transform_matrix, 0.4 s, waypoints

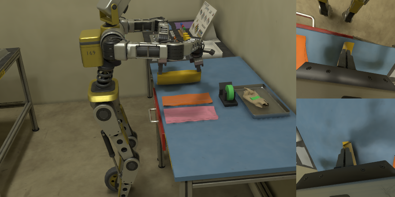R 523 29 973, 16 40 -90, -1 -92 -40, 2. L 298 35 974, -10 18 -98, 1 98 18, 2. Base. Camera 122 -1800 1713, 5 90 -44, 99 -8 -6
right matrix: 0.987 -0.011 0.161 0.523 -0.075 -0.916 0.395 0.029 0.143 -0.402 -0.905 0.973; gripper: 0.002
left matrix: -0.995 0.010 -0.101 0.298 -0.008 0.984 0.177 0.035 0.102 0.177 -0.979 0.974; gripper: 0.002
base: 0.000 0.000 0.000

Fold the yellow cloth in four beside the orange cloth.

right matrix: 0.986 -0.009 0.165 0.523 -0.077 -0.909 0.410 0.006 0.147 -0.417 -0.897 0.955; gripper: 0.000
left matrix: -0.996 0.009 -0.090 0.298 -0.012 0.974 0.226 0.011 0.090 0.226 -0.970 0.957; gripper: 0.000
